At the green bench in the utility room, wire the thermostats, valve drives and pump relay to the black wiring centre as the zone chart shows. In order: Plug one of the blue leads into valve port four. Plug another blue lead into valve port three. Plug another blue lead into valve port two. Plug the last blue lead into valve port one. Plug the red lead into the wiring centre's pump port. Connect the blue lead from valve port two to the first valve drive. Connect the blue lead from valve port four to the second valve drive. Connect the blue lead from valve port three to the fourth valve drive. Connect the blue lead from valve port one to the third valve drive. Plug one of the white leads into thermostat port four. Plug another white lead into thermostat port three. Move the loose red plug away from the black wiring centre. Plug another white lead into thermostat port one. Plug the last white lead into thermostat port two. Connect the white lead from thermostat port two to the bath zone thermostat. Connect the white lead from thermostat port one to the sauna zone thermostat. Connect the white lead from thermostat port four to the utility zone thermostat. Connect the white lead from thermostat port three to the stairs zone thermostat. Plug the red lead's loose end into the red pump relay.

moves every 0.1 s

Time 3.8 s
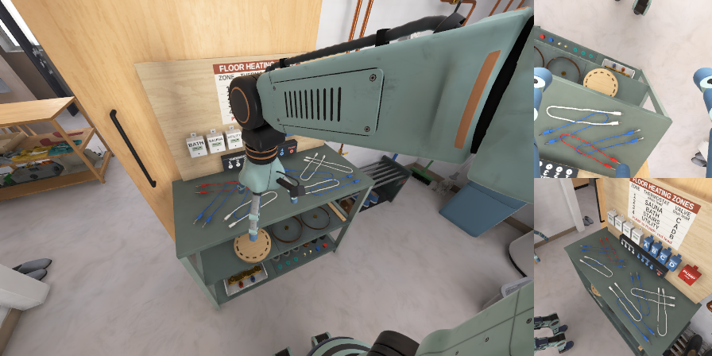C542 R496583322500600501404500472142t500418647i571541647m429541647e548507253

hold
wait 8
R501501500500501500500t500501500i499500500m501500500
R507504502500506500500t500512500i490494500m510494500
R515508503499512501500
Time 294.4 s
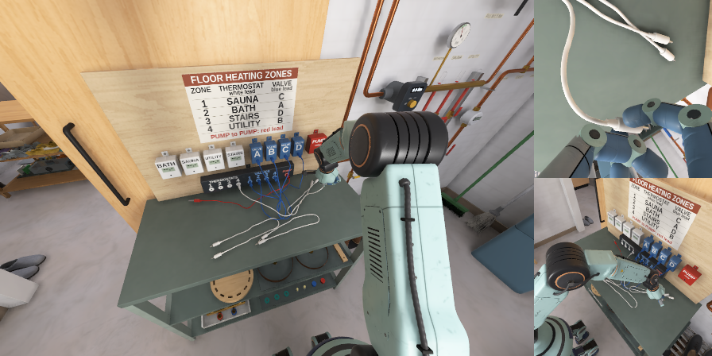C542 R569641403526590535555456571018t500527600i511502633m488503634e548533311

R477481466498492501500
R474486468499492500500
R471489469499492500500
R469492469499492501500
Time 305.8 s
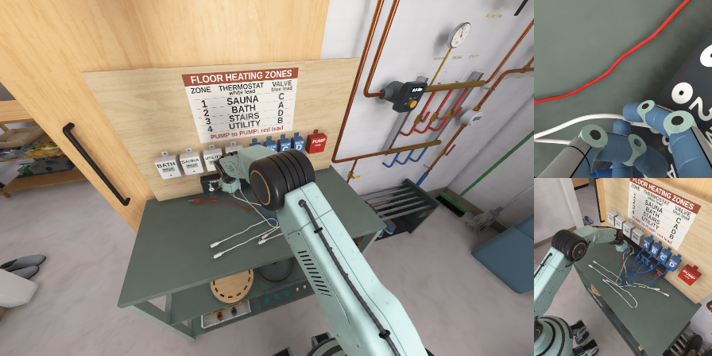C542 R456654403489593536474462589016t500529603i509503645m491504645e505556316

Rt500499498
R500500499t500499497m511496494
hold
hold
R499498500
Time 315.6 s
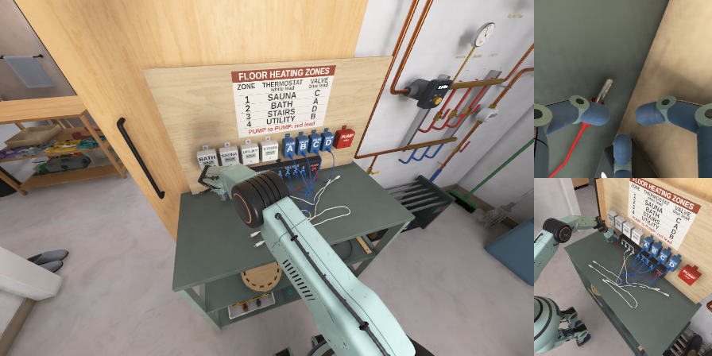C542 R447659415502581559502441581028t500478633i519511632m481511633e495571317

Rt500512502
Rt500518494
Rt500520489
Rt500519488
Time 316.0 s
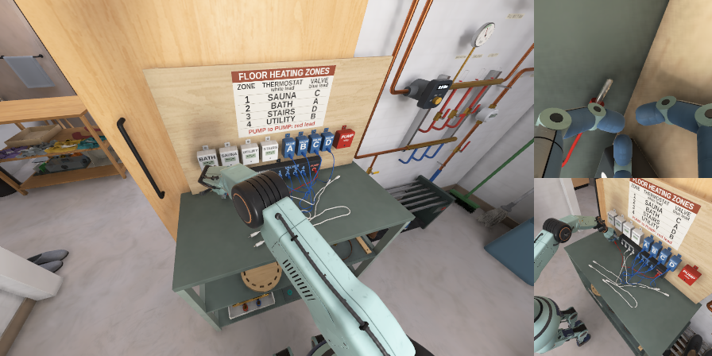C542 R447659415502581559502441581015t500496630i519511632m482510632e495571317

Rt500517487
Rt500516485
Rt500515484
Rt500513485
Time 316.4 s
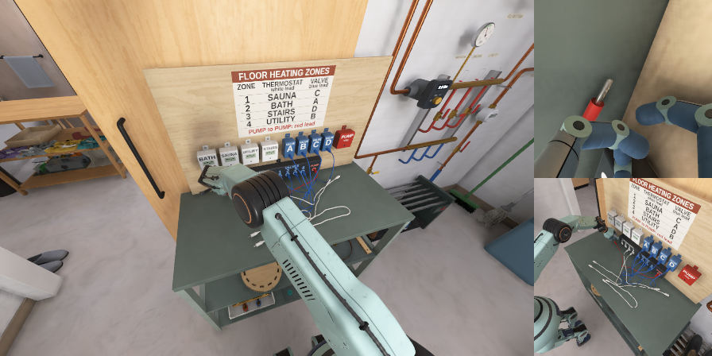C542 R447659415502581559502441581024t500518613i519511632m482510632e495571317

Rt500510487
Rt500506492
hold
Rt500501499
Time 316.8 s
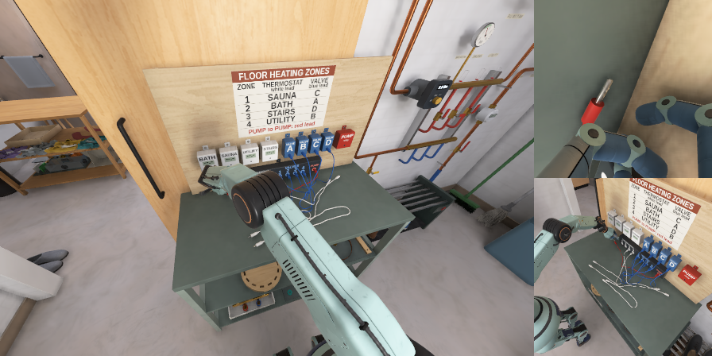C542 R447659415502581559502441581031t500527600i519511632m482510632e495571317

R500505501500499500500t500501501
R499512502500497500500
R499517503499496500500t500501502
R500516502499497501500
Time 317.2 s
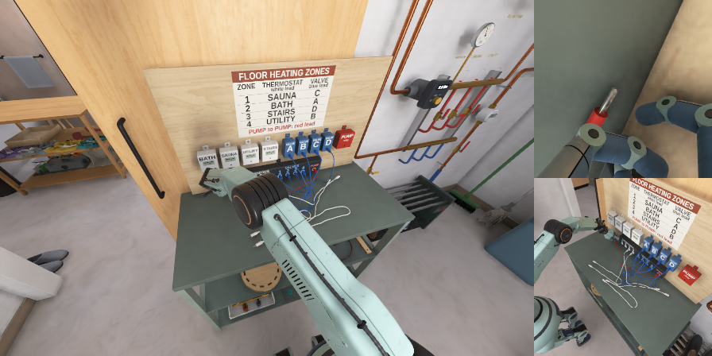C542 R446663416501581559500441581032t500528602i519511632m481510632e495574318

R501515500500497501500t500500501
R502513497
R503509492499496501500
R502503486499495501500
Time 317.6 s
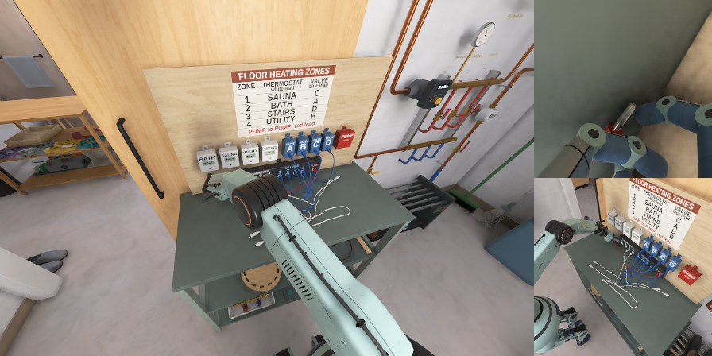C542 R447668414498581559497441581032t500528603i519511632m481511632e495574318

R502500482499495500500
R502500481499495500500
R502500481500495500500
R502500482500495500500
